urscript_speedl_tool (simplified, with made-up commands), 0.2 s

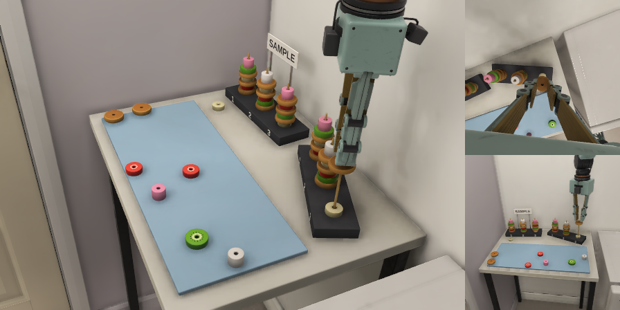R 204 483 704, 0 100 0, -8 0 -100, 28. Camera 659, 1 58 81, 100 -2 0

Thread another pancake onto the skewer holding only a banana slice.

speedl(in_tool([0.002, -0.004, 0.144, 0.00, 0.00, 0.00]), a=5)
rq_move(215)
